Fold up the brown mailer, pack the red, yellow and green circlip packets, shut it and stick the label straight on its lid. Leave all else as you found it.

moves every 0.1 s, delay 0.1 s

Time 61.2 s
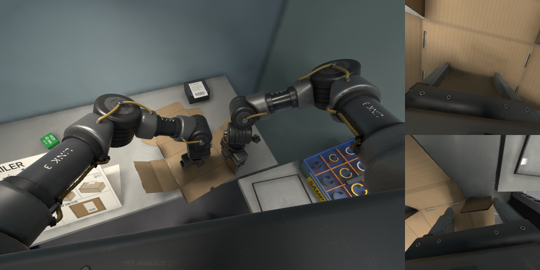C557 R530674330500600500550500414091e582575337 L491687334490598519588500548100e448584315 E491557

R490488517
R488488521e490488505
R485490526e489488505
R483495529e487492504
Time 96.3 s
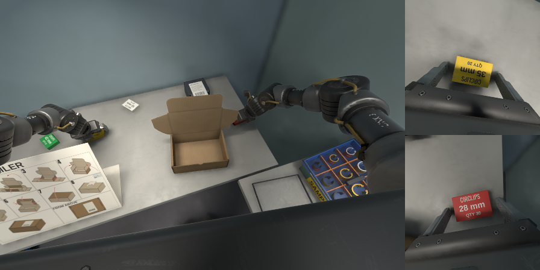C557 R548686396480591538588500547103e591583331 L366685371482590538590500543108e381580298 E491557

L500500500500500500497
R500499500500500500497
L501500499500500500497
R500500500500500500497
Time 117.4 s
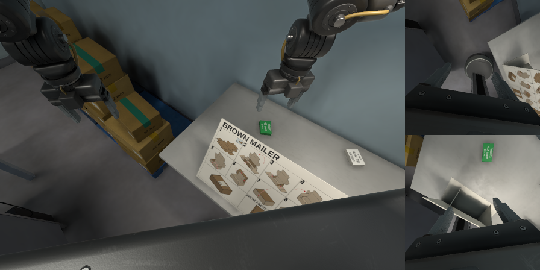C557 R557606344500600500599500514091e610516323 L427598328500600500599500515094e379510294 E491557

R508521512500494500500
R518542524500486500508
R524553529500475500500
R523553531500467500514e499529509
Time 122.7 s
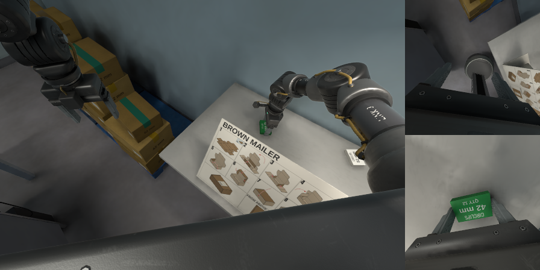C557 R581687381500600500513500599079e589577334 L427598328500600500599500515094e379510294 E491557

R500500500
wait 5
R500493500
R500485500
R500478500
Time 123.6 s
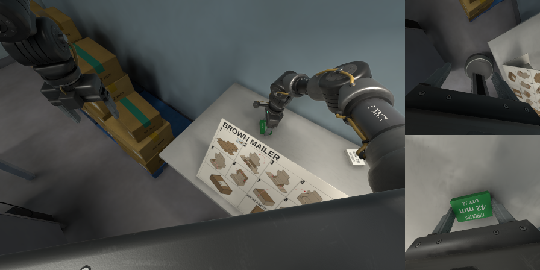C557 R581685381500600500513500599079e590576334 L427598328500600500599500515094e379510294 E491557

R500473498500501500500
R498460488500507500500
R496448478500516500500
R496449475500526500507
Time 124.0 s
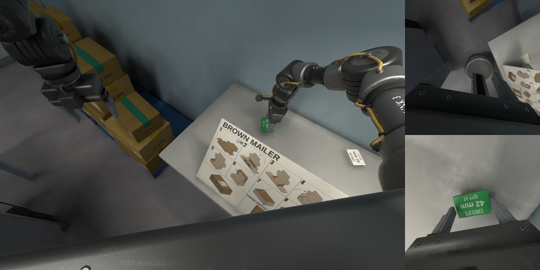C557 R581672378500600500520500598080e598567334 L427598328500600500599500515094e379510293 E491557

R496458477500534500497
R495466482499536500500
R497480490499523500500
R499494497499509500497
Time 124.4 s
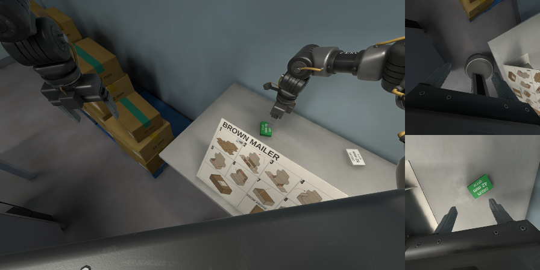C557 R579656371500600501559499581073e611556330 L427598328500600500599500515094e379510294 E491557

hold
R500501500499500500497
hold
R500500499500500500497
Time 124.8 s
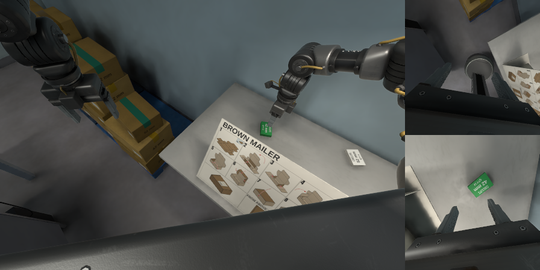C557 R579655370500600500562500579067e612555329 L427598328500600500599500515094e379510294 E491557

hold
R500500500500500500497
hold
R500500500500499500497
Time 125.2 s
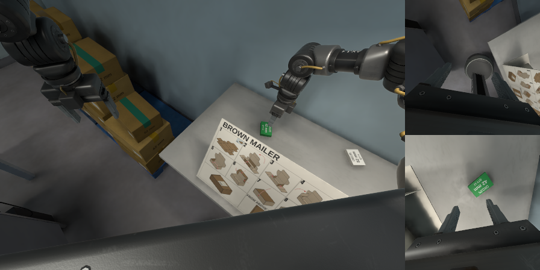C557 R579655370500600500562500579061e612555329 L427598328500600500599500515094e379510294 E491557

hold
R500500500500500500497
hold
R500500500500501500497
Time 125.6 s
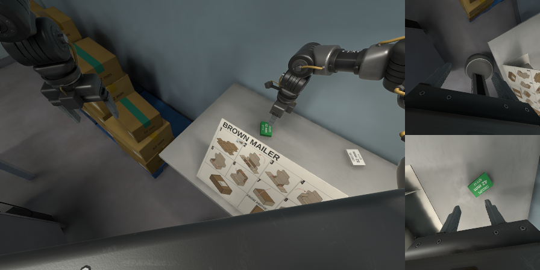C557 R579655370500600500562500579055e612555329 L427598328500600500599500515094e379510294 E491557

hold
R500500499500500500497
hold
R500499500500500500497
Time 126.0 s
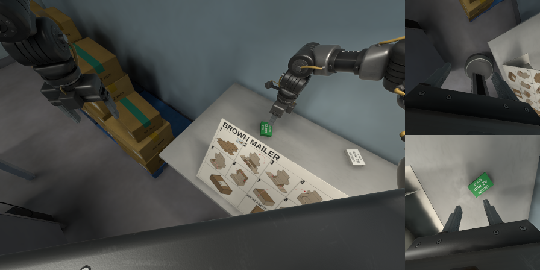C557 R579656370500600500562500579049e612555329 L427598328500600500599500515094e379510294 E491557

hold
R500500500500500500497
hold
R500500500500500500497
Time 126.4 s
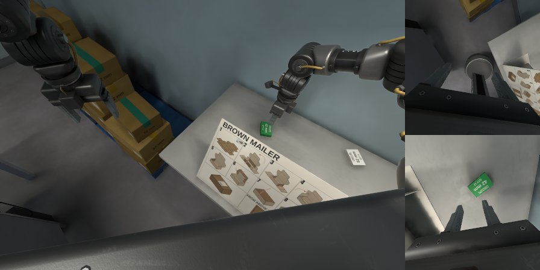C557 R579655370500600500562500578043e612555329 L427598328500600500599500515094e379510294 E491557

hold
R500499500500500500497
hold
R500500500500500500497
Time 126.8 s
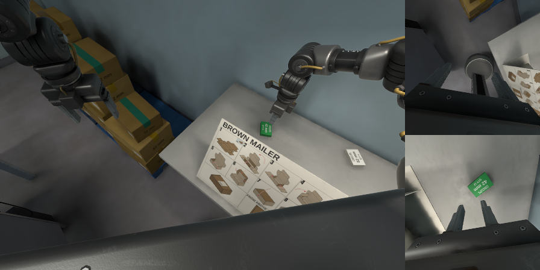C557 R579655370500600500562500578037e612555329 L427598328500600500599500515094e379510294 E491557

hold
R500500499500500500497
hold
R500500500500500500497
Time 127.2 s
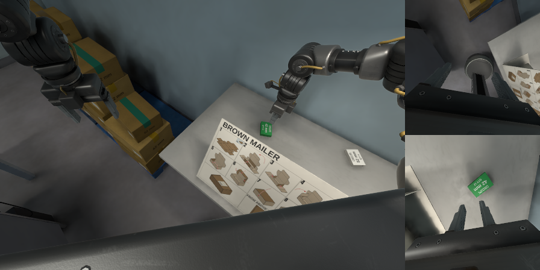C557 R579655370500600500562500578031e612555329 L427598328500600500599500515094e379510294 E491557

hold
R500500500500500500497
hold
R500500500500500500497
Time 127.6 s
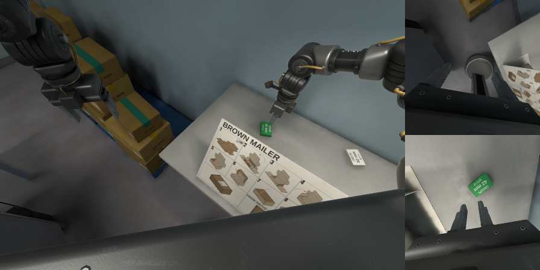C557 R579655370500600500562500578025e612555329 L427598328500600500599500515094e379510294 E491557

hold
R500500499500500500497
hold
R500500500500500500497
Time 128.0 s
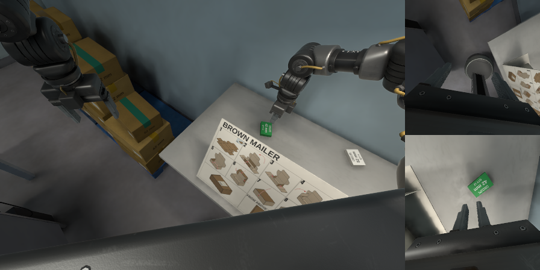C557 R579656370500600500562500578019e612555329 L427598328500600500599500515094e379510294 E491557

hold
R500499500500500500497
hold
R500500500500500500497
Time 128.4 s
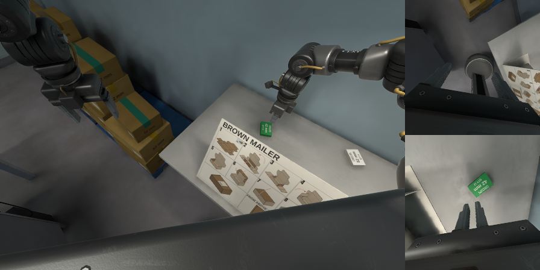C557 R579655370500600500562500578013e612555329 L427598328500600500599500515094e379510294 E491557

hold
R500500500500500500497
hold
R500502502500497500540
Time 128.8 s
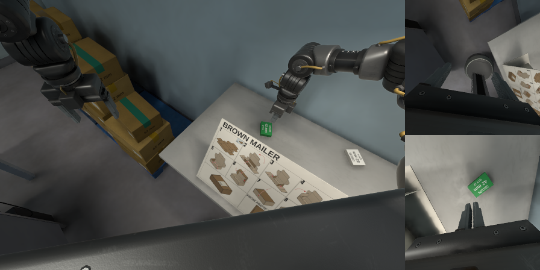C557 R579656370500600500562500578005e612555329 L427598328500600500599500515094e379510294 E491557

R503512512500486500540
R506523521500475500540
R506528522500470500540
R504527517500472500540
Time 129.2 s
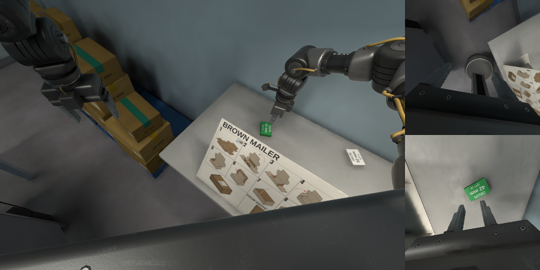C557 R581662376500600500542500591042e607558331 L427598328500600500599500515094e379510294 E491557

R503521509501481500540
R502513503501491500540
R501506500501498500531
R500502500500500500500
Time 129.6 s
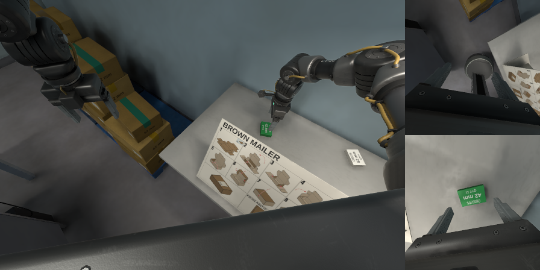C557 R582669379500600500520500598100e601563333 L427598328500600500599500515094e379510294 E491557

hold
hold
R500502500
R500516499
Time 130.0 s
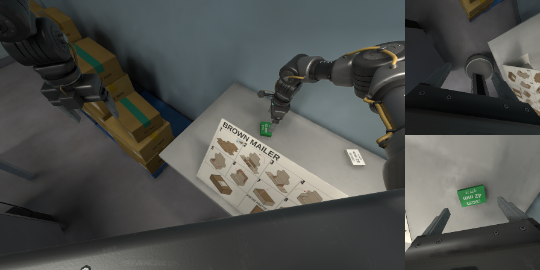C557 R581670379500600500521500598109e601563333 L427598328500600500599500515094e379510294 E491557

R500532499
R500538499
R500535501
R500524501
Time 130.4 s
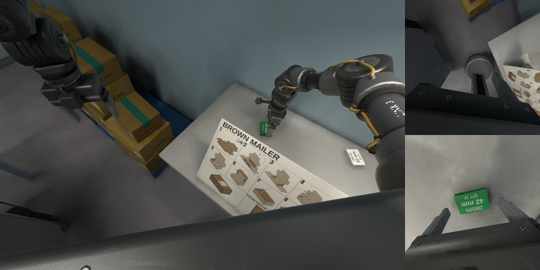C557 R581681379500600499521501598109e596571333 L427598328500600500599500515094e379510294 E491557

R500515500
hold
hold
hold
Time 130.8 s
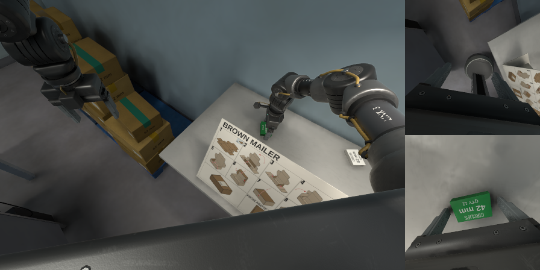C557 R581687379500600500521500598109e592577333 L427598328500600500599500515094e379510294 E491557

R500500500500500500497
hold
R500500500500500500497
hold
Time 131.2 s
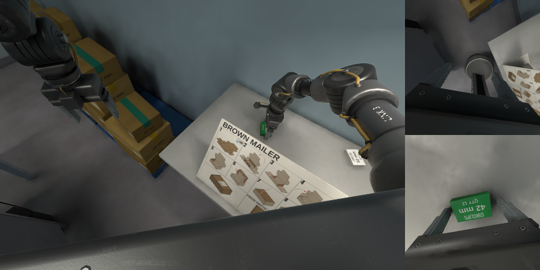C557 R581687379500600500521500598104e593577333 L427598328500600500599500515094e379510294 E491557

R500500500500500500497
hold
R500500500500500500497
hold
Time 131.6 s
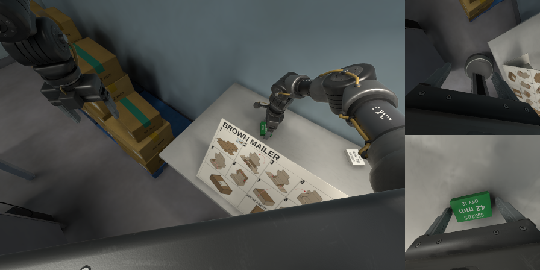C557 R581687379500600500521500598098e592577333 L427598328500600500599500515094e379510294 E491557

R500499499500500500497
hold
R500500500500501500497
hold
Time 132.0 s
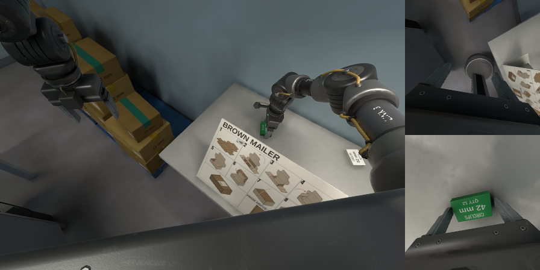C557 R581687379500600500521500598092e593577333 L427598328500600500599500515094e379510294 E491557

R500500500500500500497
hold
R500500500501500500497
hold
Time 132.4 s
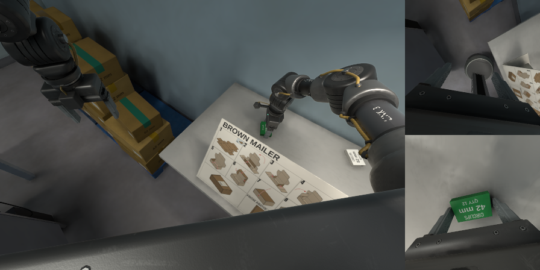C557 R581687379500600500521500598086e593577333 L427598328500600500599500515094e379510294 E491557

R500500499500500500497
hold
R500499500500500500497
hold
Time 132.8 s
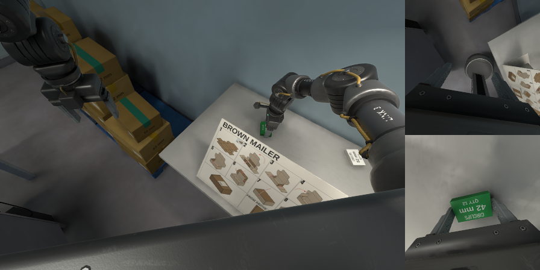C557 R581687379500600500521500598080e593577333 L427598328500600500599500515094e379510294 E491557

R500500500500500500497
R500500500
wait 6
R500493500
R500486500
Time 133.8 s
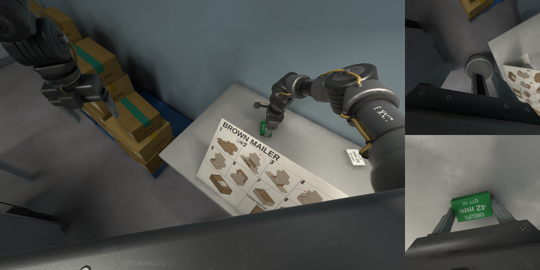C557 R581687379500600500521500598079e593577333 L427598328500600500599500515094e379510294 E491557

R500479500
R499473497500501500500
R498458487500509500500
R497445477500518500500
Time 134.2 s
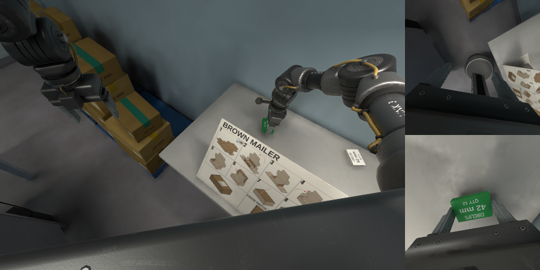C557 R581678378500600500523500597079e597570333 L427598328500600500599500515094e379510294 E491557

R496445474500530500500
R495454477499538500500
R494459479499543501500e522480489
R493460481499544500500
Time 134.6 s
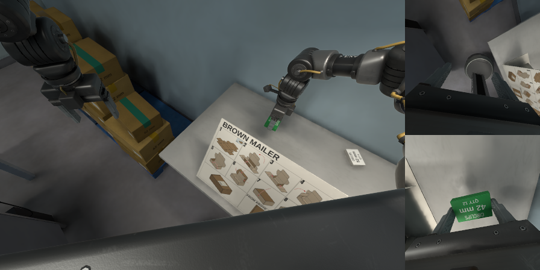C557 R579657369500600500562499579079e611558329 L427598328500600500599500515094e379510294 E491557

R492461481499544500500
R490462482500543500500e510480495
R489461482500543500500e506468497
R488460482499544500500e500461499
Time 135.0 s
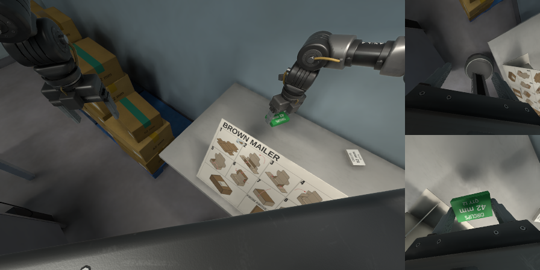C557 R576641361500600501596500530079e618551325 L427598328500600500599500515094e379510294 E491557

R485461482499544500500e498462499
R483462483499544500500e495465499
R482463484499543500500e493464499
R481463485499543500500e492467499
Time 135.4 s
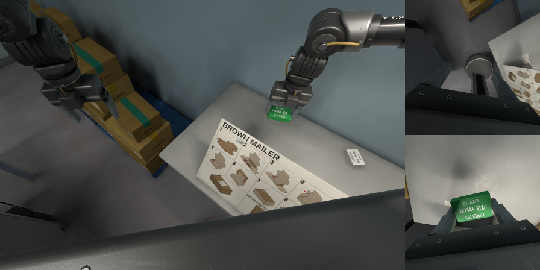C557 R570626355500600501595500470079e618535324 L427598328500600500599500515094e379510294 E491557

R478463485500544500500e489469500
R476465486500544500500e486469500
R473467487499544500500e482472502
R469468489499542500500e477468502
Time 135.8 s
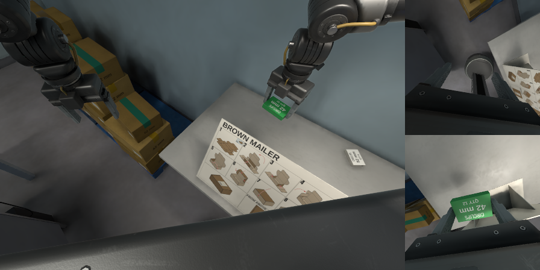C557 R561611349500600501561500421079e614523324 L427598328500600500599500515094e379510294 E491557

R459467491500533500500e468467505
R454469492500522500500e464470506
R466479494499511500500
R486492498499504500500
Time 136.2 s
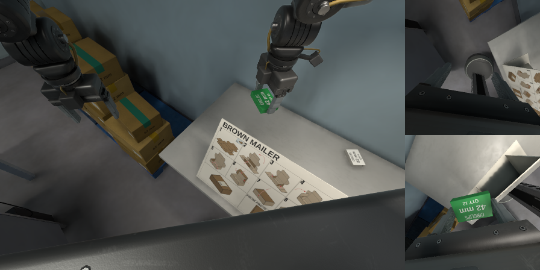C557 R545599345500600500524500403079e602510326 L427598328500600500599500515094e379510294 E491557

hold
hold
hold
hold
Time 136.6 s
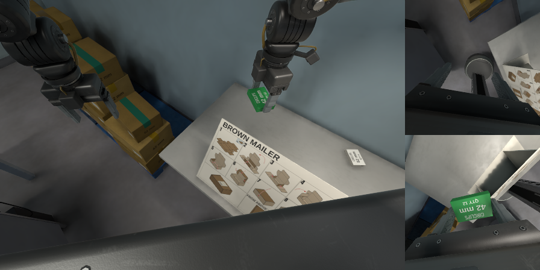C557 R544598345500600500522500402079e598509326 L426598328500600500599500515094e379510294 E491557

hold
R498499499
R499499500
hold
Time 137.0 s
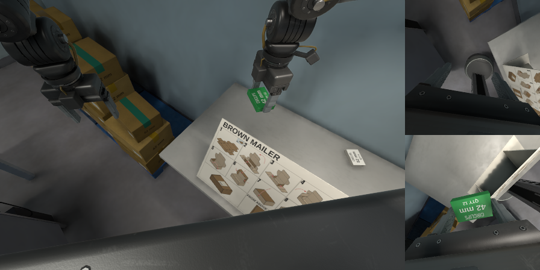C557 R544598345500600500522500403079e599509326 L427598328500600500599500515094e379510294 E491557

hold
hold
hold
B500500503
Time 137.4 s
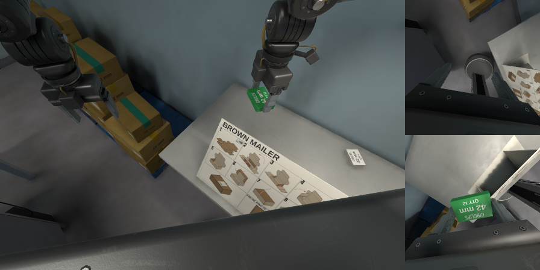C557 R544598345500600500522500403079e598509326 L427598328500600500599500515094e379510294 E491557

B500500513
B500500527
L498500499 B500500540
R497499499 B500500552
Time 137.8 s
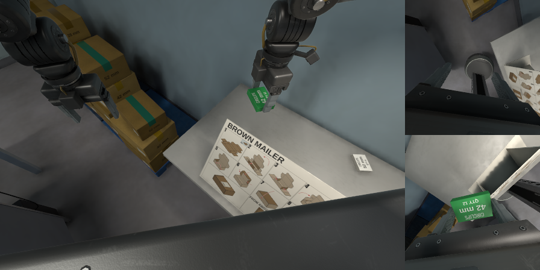C557 R544598345500600500522500403079e599509325 L426598328500600500599500515094e379510296 E491557

R496499499 B500500561
L498500499 B500500568
R499499500 B500500573
B500500574
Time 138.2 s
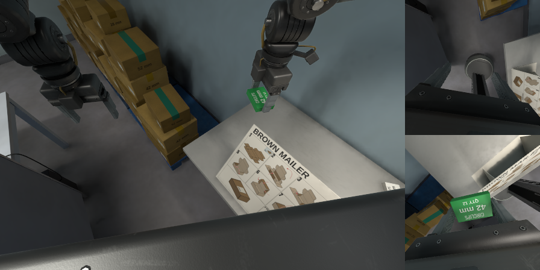C557 R543598345500600500522500403079e602509323 L426598327500600500599500515094e381510297 E491557

B500500571
B500500568
B500500563
B500500554
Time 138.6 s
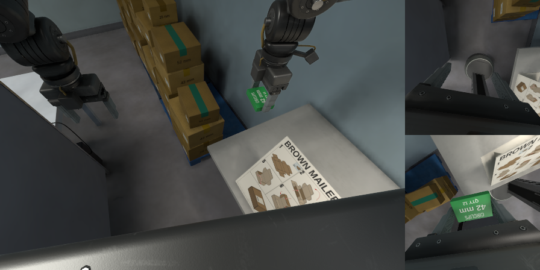C557 R543598345500600500522500403079e601509324 L426598327500600500599500515094e381510296 E491557

B500500542
R502500499 B500500530
B500500515
R504500500 L503499501 B497500504
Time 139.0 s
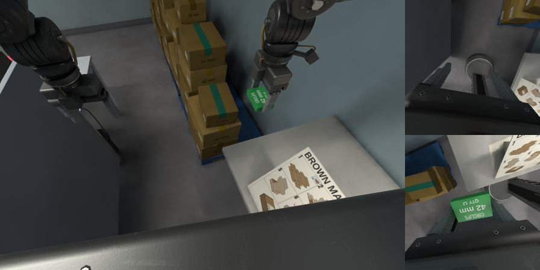C557 R544598345501600500522500403079e599509326 L426598327500600500599500515094e380510294 E491557

R503500500 B490500499
B479500499
B467500499
L500498493 B457500499
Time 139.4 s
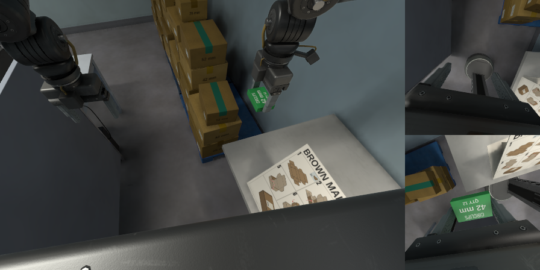C558 R544598344500600499522499403079e598508326 L427599327500600499599500515094e379510293 E491557

B448500499
B442500499
B438500499
B436500499
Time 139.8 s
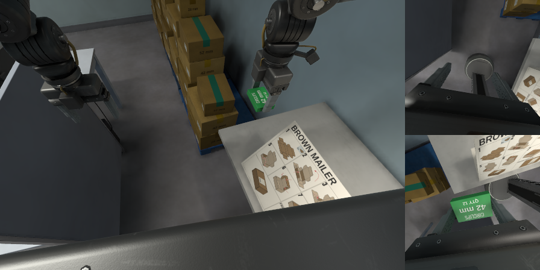C557 R544598345500600500522500403079e598509330 L427598328500600500599500515094e379510297 E491557

B436500500
B437500500
B439500499
B445500499
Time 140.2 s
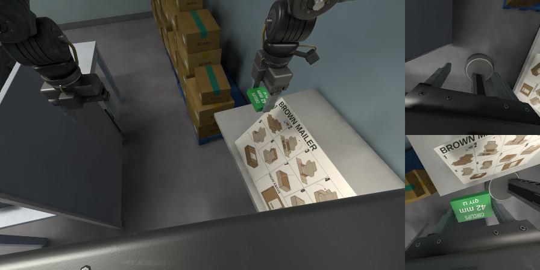C557 R544598345500600500522500403079e598509330 L427598328500600500599500515094e379510297 E491557

B453500499
B463500500
B473500500
B484500500
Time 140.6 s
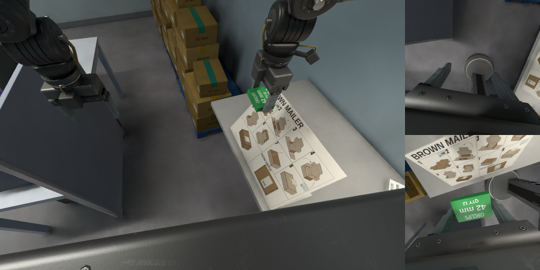C557 R544597345500600500522500403079e598509329 L427598328500600501599500515094e378510297 E491557

hold
B500500496
B501500490
B500500482
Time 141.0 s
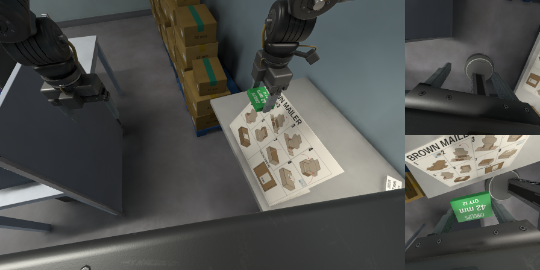C557 R544598345500600500522500403079e599509327 L427598328500600500599500515094e379510293 E491557

B500500476
B500500470
R502499499 B500500464
L501500501 B500500459
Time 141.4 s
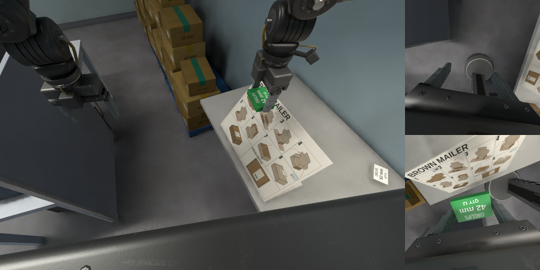C557 R544598345500600500522500403079e597509328 L427598328500600500599500515094e378510293 E491557

B500500453
R501500500 L501500501 B500500448
B500500442
B500500437
